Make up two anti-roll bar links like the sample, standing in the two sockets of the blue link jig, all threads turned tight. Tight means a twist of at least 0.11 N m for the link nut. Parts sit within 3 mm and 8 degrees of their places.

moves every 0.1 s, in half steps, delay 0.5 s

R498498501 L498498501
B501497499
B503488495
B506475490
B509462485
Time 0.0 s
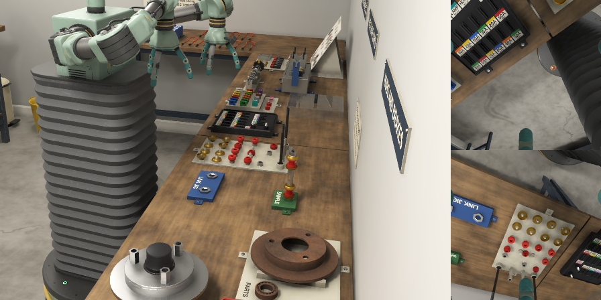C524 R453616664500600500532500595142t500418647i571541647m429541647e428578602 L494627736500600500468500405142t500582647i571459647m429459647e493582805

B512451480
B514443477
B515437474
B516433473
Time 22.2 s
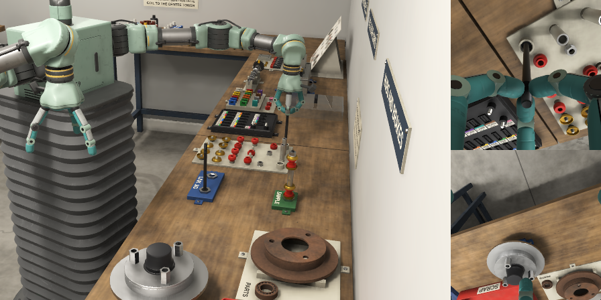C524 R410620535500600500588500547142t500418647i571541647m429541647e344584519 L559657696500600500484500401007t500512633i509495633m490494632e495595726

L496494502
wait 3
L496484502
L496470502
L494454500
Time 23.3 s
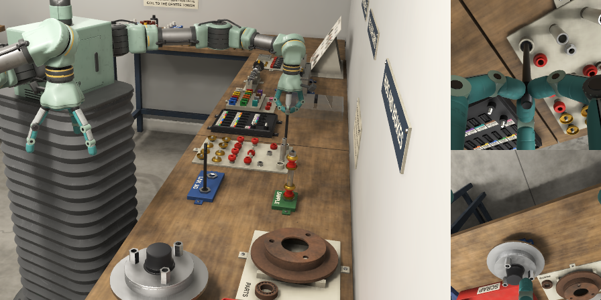C524 R410620535500600500588500547142t500418647i571541647m429541647e344584519 L559656696500600500484500401005t500511632i508495631m491495632e495595726

L395482400
L390494394
L388496392
L390496392
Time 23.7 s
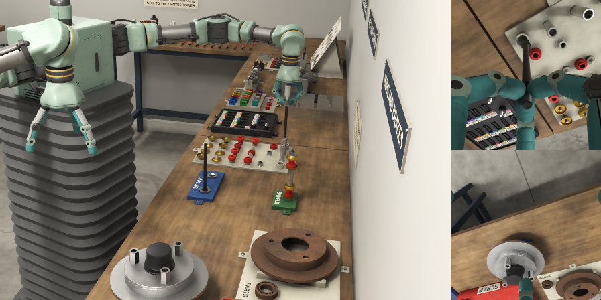C524 R410620535500600500588500547142t500418647i571541647m429541647e344584519 L556648693500600500484500401005t500511632i508495631m491495632e494590727

L388498392
L390498392
L388498392
L390496394
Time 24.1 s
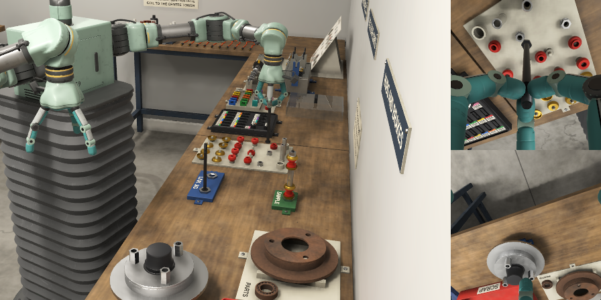C524 R410620535500600500588500547142t500418647i571541647m429541647e344584519 L539645676500600501484501401005t500511632i508495631m491495632e493590731

L389496396
L397502402
L407510411e507524412
L431522436
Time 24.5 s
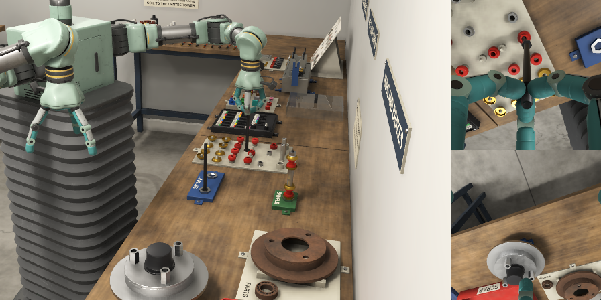C524 R410621535500600500588500547142t500418647i571541647m429541647e345584519 L519645657500600501484501401005t500511632i508495631m491495632e495591725

L456528462
L483522485
L494510498498500500500
hold
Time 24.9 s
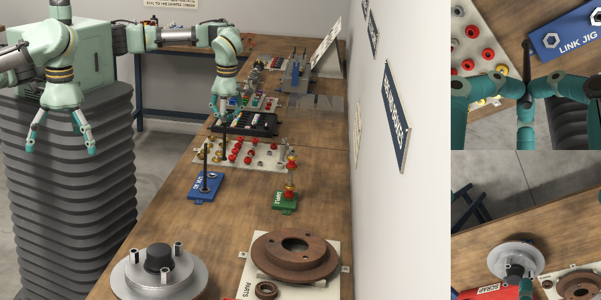C524 R410621535500600500588500547142t500418647i571541647m429541647e345584519 L503645641500600501484501401005t500511632i508495631m491495632e497592711

hold
hold
hold
hold
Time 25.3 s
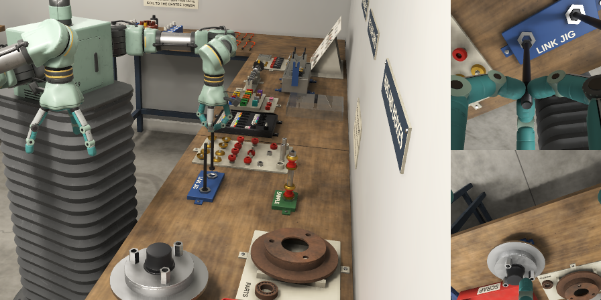C524 R409621534500600500588500547142t500418647i571541647m429541647e345584519 L493650631500600501484501401005t500511632i508495631m491495632e497596702

L500498504
L502498504
hold
L500498504
hold
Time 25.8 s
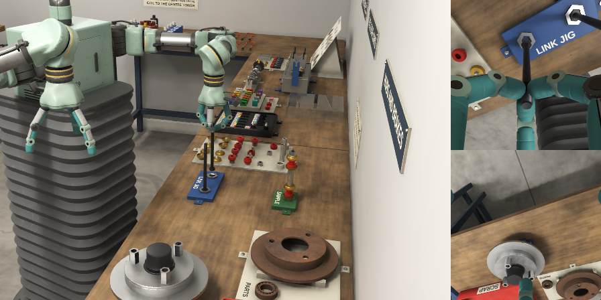C524 R409621535500600500588500547142t500418647i571541647m429541647e344584519 L493650632500600500484500401005t500511632i508495631m491495632e497597702

hold
L498504502500498500500
L498510502
L498516502500496500500
L500516504
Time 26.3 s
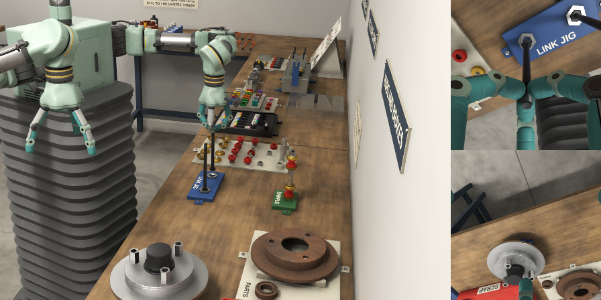C524 R409621535500600500588500547142t500418647i571541647m429541647e344584519 L494650632500600500484500401005t500511632i508495631m491495632e497597702

hold
L498504504
L498498502
hold
hold
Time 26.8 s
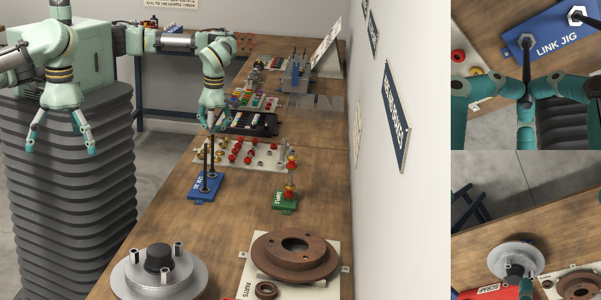C524 R409621535500600500588500547142t500418647i571541647m429541647e344584519 L493652632500600500485500401005t500511632i508495631m491495632e497598702

hold
L500500502
L498504502
L498506502
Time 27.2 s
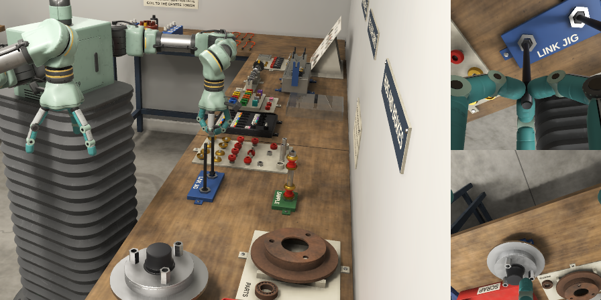C524 R409621535500600500588500547142t500418647i571541647m429541647e344584519 L493654632500600500486500401005t500511632i508495631m491495632e497599702

L498508502
L500508502
L500508502
L500504504498498500500
L498500504
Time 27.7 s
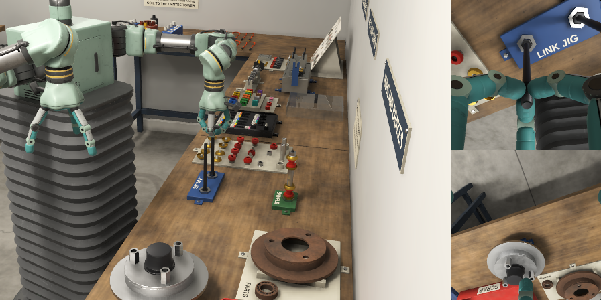C524 R409621535500600500588500547142t500418647i571541647m429541647e344584519 L494654632500600500486500401005t500511632i508495631m491495632e497599702

hold
Lt500494496i491504494m509507492
hold
Lt500495497i493503495m507505494
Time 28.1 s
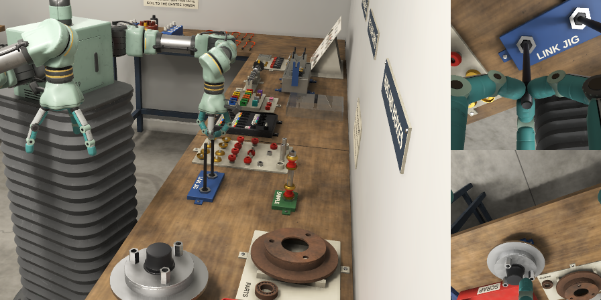C524 R409621535500600500588500547142t500418647i571541647m429541647e344584519 L494656631500600500486500401005t500511632i508495631m491495632e497600702

Lt500498499i498501499m503502498
L500496502t500501500i501500500m500499500
L500494502t500502500i502499500m498499500
L500486502t500503500i503499500m497498500
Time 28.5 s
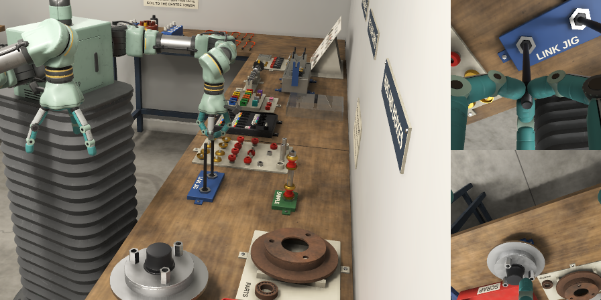C524 R409621535500600500588500547142t500418647i571541647m429541647e344584519 L493656632500600499487500401005t500511632i508495631m491495632e497601702

L498462504500496500500t500504500i503498500m496498500
L497436510500492500500t500512500i511494500m490494500
L496422540500484500500t500514500i513492500m488493500
L496432574500478500500
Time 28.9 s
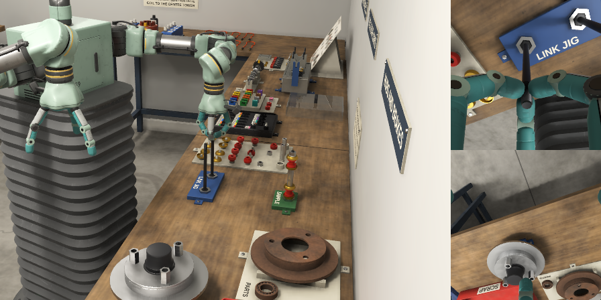C524 R409621535500600500588500547142t500418647i571541647m429541647e344584519 L493656631500600499487500401006t500512632i509495632m490494632e497601702

L496474612500474500500i506496501m494497501
L497520632500476500500
L496556642500480502500
L496564640500482502500i501500500
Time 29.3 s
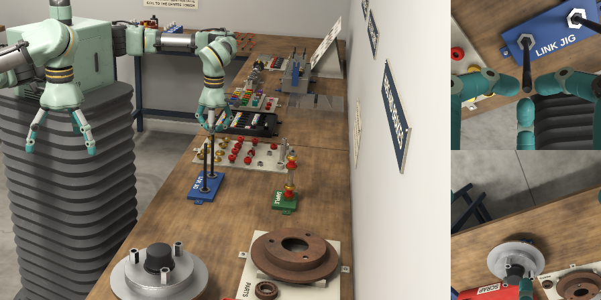C524 R410621535500600500588500547142t500418647i571541647m429541647e344584519 L493649632500600500489500401023t500521632i516491632m483490632e497598702

L494566640502482502500
L493564638502480500500
L492564640502480500500
L495564638500480500500
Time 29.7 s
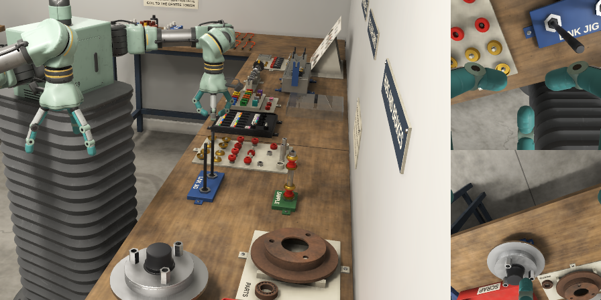C524 R409621535500600500588500547142t500418647i571541647m429541647e345584519 L493646650501600499504499400041t500529632i524486633m476486633e496594718

L494566640500482500500
L495568636500482500500
L494574620500484500500
L495578598500486500500
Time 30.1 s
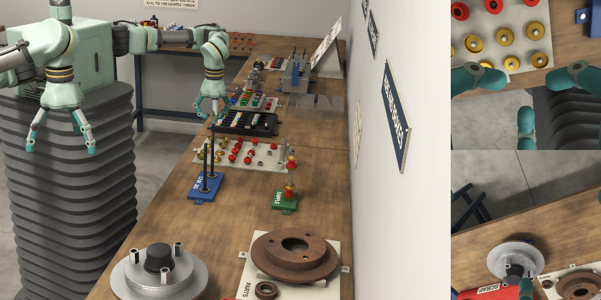C524 R410621535500600500588500547142t500418647i571541647m429541647e345584519 L493658674500600500515500401041t500529632i525486633m476486633e489601742

L497572562
L498558532
L499534510500498498500
hold
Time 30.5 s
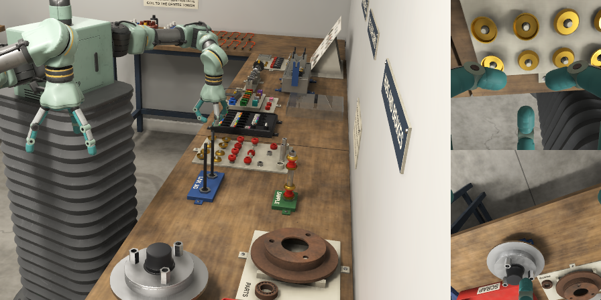C524 R410620535500600500588500547142t500418647i571541647m429541647e345584519 L492668696500600499525500403041t500529632i525486633m476486633e475604764

L498502500
hold
hold
hold
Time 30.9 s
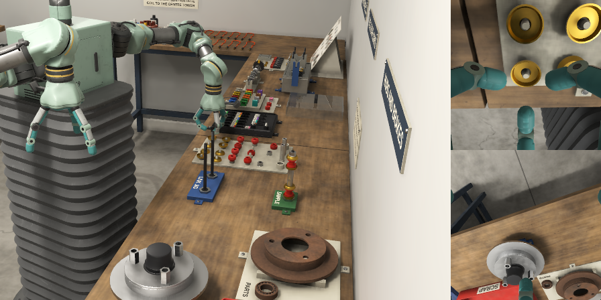C524 R410620535500600500588500547142t500418647i571541647m429541647e345584519 L492682709499600499531500405041t500529632i525486633m476486633e466605773

hold
L498496498
hold
hold
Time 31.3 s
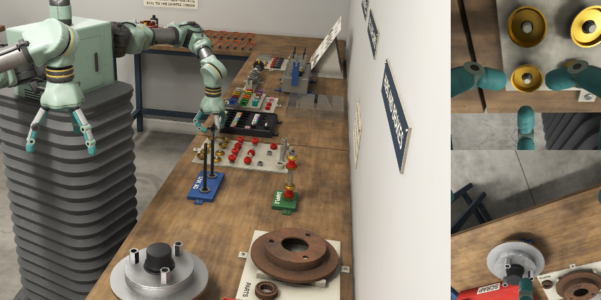C524 R410620535500600500588500547142t500418647i571541647m429541647e345584519 L492684709500600499532499405041t500529632i525486633m476486633e466605773

L498498500
L498498500
hold
hold
L498512502
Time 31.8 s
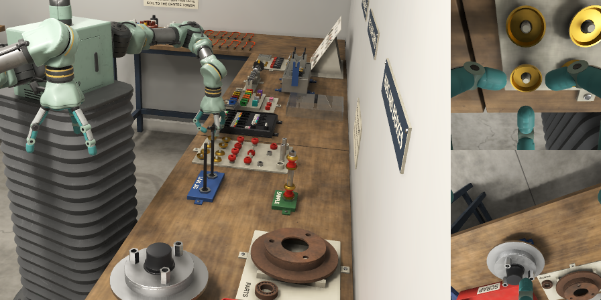C524 R410620535500600500588500547142t500418647i571541647m429541647e345584519 L492684709500600499531499405041t500529632i525486633m476486633e466605772

L498526502
L498536502
L498534502
L498522502
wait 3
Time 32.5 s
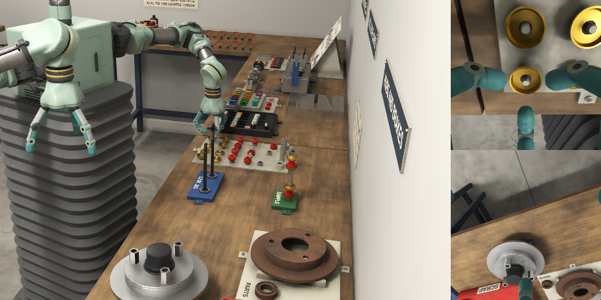C524 R410620535500600500588500547142t500418647i571541647m429541647e345584519 L492686709500600499532499405041t500529632i525486633m476486633e467606772

Lt500495500i496502500m504502500
hold
Lt500495500i496502500m504503500
Lt500497500i496502500m504503500
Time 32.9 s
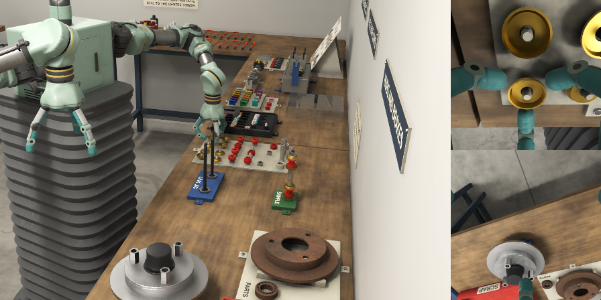C524 R410620535500600500588500547142t500418647i571541647m429541647e345584519 L492690709500600500532500405041t500529632i525486633m476486633e467608771

Lt500502500i499500500m502501500
Lt500498498i494504496m507503496
Lt500492495i487507491m513507491
Lt500487493i483510488m517510488
hold
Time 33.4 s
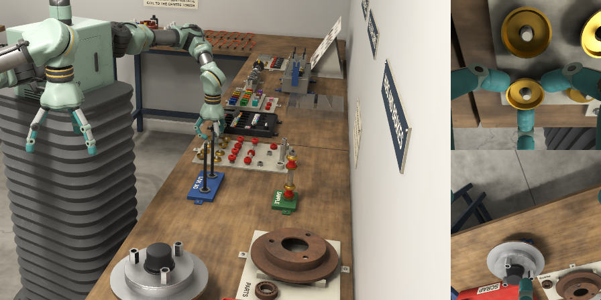C524 R410620535500600500588500547142t500418647i571541647m429541647e345584519 L492690709500600499531499405033t500524632i522488633m479488633e467608771

Lt500489494i485508490m515509490
Li485508491
hold
hold
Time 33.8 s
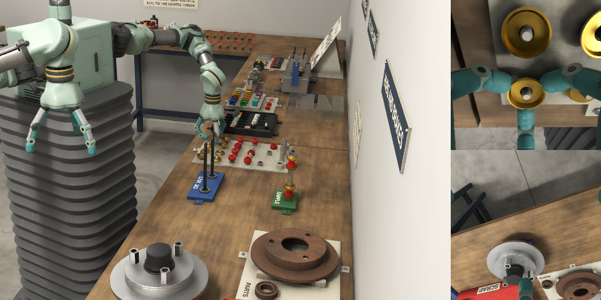C524 R410620535500600500588500547142t500418647i571541647m429541647e345584519 L492690709500600499531499405029t500524632i520489631m481489632e467608771

L498484500
L498468498
L498446492
L499432482502500500500
L497422448
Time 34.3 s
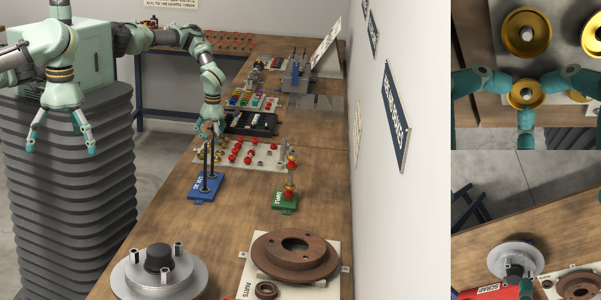C524 R410620535500600500588500547142t500418647i571541647m429541647e345584519 L492690709500600499531499405028t500523631i519490631m482490631e467608771

L497416410
L495420380
L495424368
L495428364
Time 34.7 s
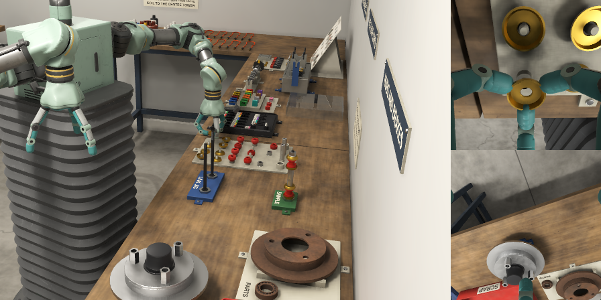C524 R410620535500600500588500547142t500418647i571541647m429541647e345584519 L492685708500600499532499405028t500523631i519490631m482490631e467606772

L493428363
L493430363
L493430363
L493430363
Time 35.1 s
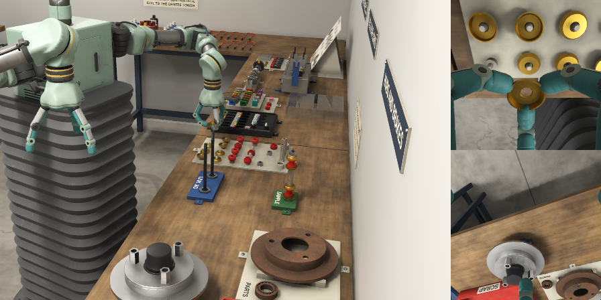C524 R410620535500600499588500547142t500418647i571541647m429541647e345584519 L491671693500600500531500405028t500523631i519490631m482490631e475606764

L493428363t500489493i485509491m514509491
L493430365
L495434364
L495444362498500500500
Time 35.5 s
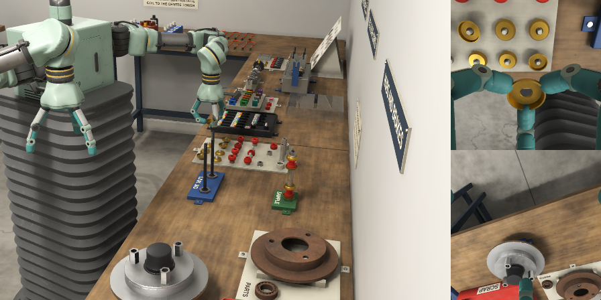C524 R410621535500600500588500547142t500418647i571541647m429541647e345584519 L490659669500600501531500405028t500523631i519490631m482490631e489605742

L496456358
L493474363
L495488374
L495498402
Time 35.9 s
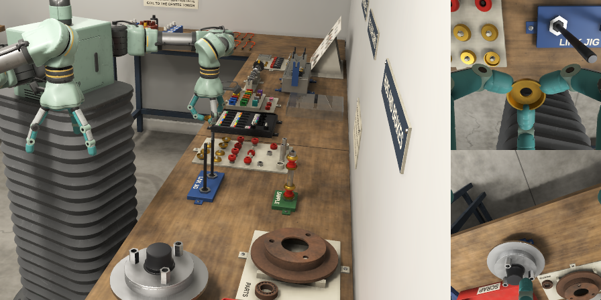C524 R410621535500600500588500547142t500418647i571541647m429541647e345584519 L490648648500600501531501405028t500523631i519490631m482490631e496599717

L498500430
L498500464
L499498488
hold
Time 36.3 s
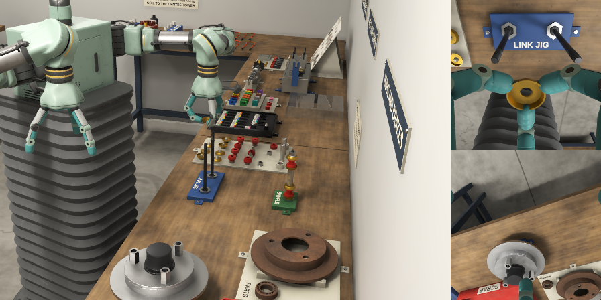C524 R409621534500600500588500547142t500418647i571541647m429541647e345584519 L489640620500600500531501405028t500522631i519490631m482490631e496593692

hold
hold
hold
hold
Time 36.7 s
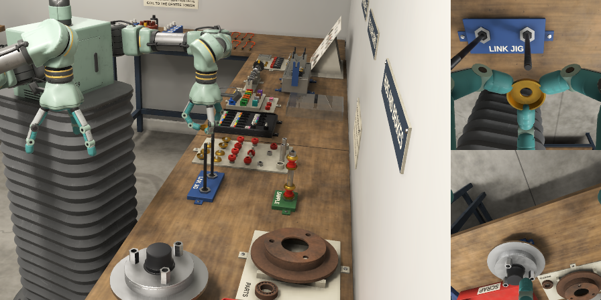C524 R409621534500600500588500547142t500418647i571541647m429541647e345584519 L488641607500600500531500405028t500522631i519490631m482490631e493591677

L498498504m514510490
L498498506
hold
hold
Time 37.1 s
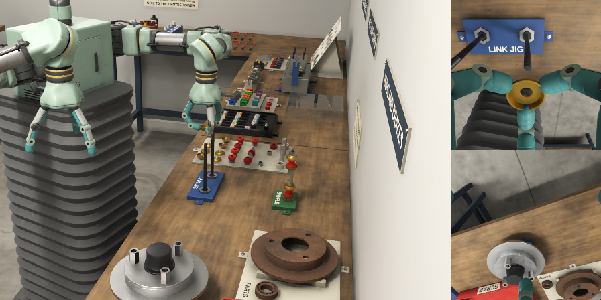C524 R409620535500600500588500547142t500418647i571541647m429541647e345584519 L488641607500600500531500405028t500522631i519490631m482490631e493591677

hold
L500512502
L500528502
L500544500
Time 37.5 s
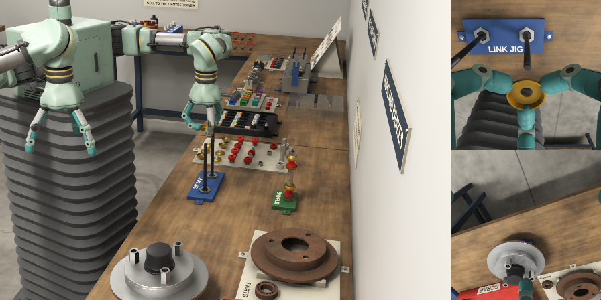C524 R409621535500600500588500547142t500418647i571541647m429541647e345584519 L488641607500600500531500405028t500523631i519490631m481490631e493592677

L500546500
L500540500
L500532502
L498528504
L498530504
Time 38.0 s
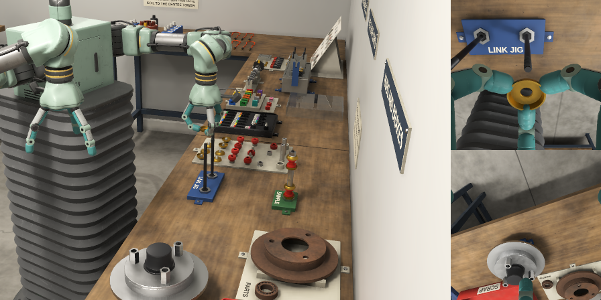C524 R409621535500600500588500547142t500418647i571541647m429541647e345584519 L488643607500600500531500405028t500523631i519490631m481490631e493593677

L498544504
L500558502e496546498
L500570504e494558498
L500572502
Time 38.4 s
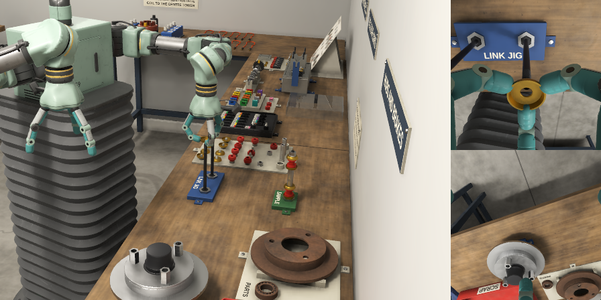C524 R410621535500600500588500547142t500418647i571541647m429541647e345584519 L488650607500600500531500405028t500523631i519490631m481490631e493598677

L498562504
L498550502
L498530504
hold
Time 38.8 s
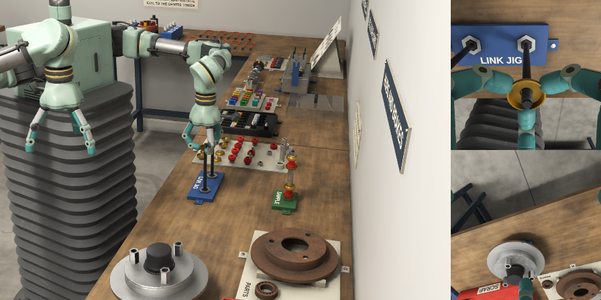C524 R409621535500600500588500547142t500418647i571541647m429541647e345584519 L488656607500600500531500405028t500523631i519490631m481490631e493603678

hold
hold
Lt500492495i489508493m510508493
Lt500497499i496503498m504503498
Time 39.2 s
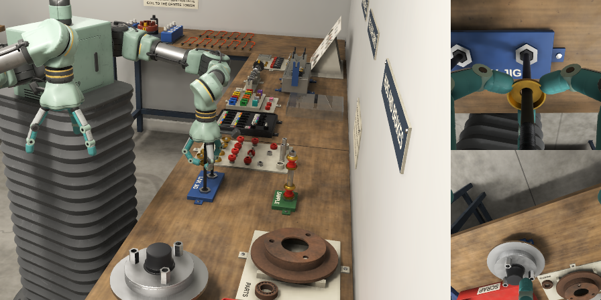C524 R410621535500600500588500547142t500418647i571541647m429541647e345584519 L488670607500600500531500405028t500523631i519490631m481490631e492612678

Lt500501500i500499500m500499500
Lt500502500i501499500m499499500
L498496502t500503500i502498500m498499500
Lt500503500i503498500m497499500
hold
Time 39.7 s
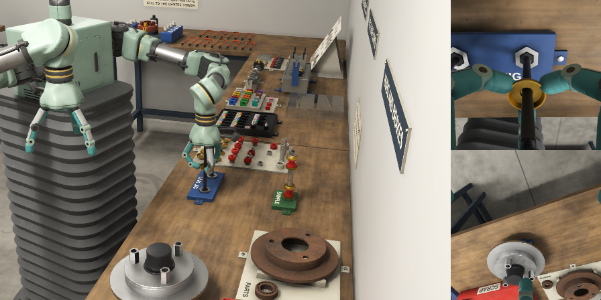C524 R409621535500600500588500547142t500418647i571541647m429541647e344584519 L488672607500600500531500405028t500523631i519490631m481490631e492613678

Li502499500m497498500
Li502499500m498498500
Lt500501501
hold
L500496504i500499501m499499501
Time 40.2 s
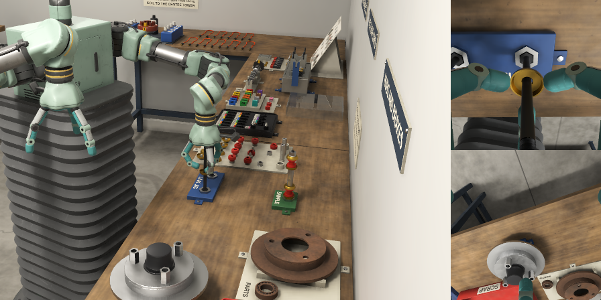C524 R409621535500600500588500547142t500418647i571541647m429541647e345584519 L488671607500600500531500405036t500527631i522488632m478489632e492613678

L500494504
L500484504
L500470502500504500500
L500436502500508500500
L500404506500514500500
L509380521500520500500
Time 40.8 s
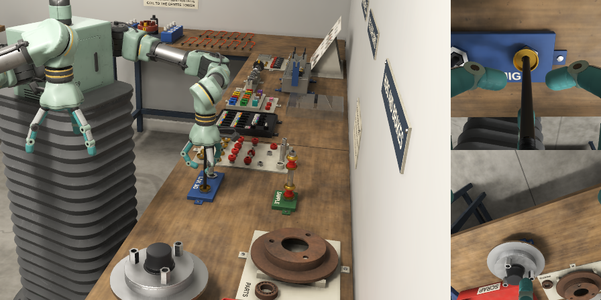C524 R409621535500600500588500547142t500418647i571541647m429541647e345584519 L488671607500600500531500405041t500529632i525486632m476486632e492613678

L522380541500524500500
L544410574500524502500
L563448602500524502500e517462589
L573488622500522502500e516490609
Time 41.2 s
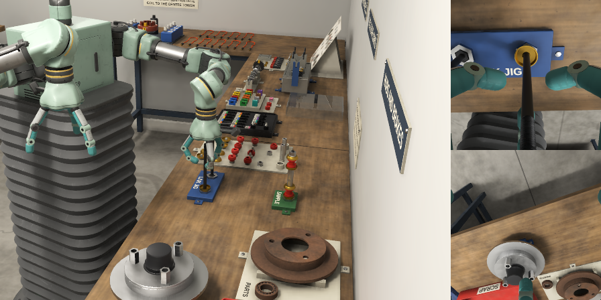C524 R410621535500600500588500547142t500418647i571541647m429541647e345584519 L488665607500600500529500404041t500529632i525485633m475486633e492610678

L577510626500522500500e512506611
L576530622500522500500
L574546616500522498500
L568568612500522500500
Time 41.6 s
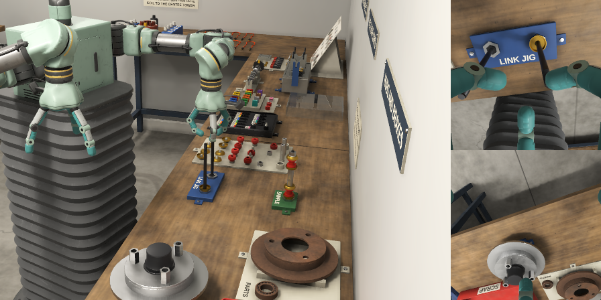C524 R409621534500600500588500547142t500418647i571541647m429541647e345584519 L492648612500600500517500401041t500529632i525485633m475486633e495595683

L564578606500520500500
L561586597500520500500
L553596587500518498500
L538604566500514498500
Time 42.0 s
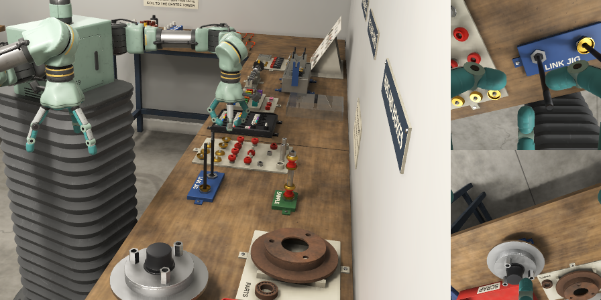C524 R410620535500600499588500547142t500418647i571541647m429541647e344583519 L507648636500600499502499400041t500529632i525485633m475486633e497594703

L522606543
L509590519
L502566508
L498534500
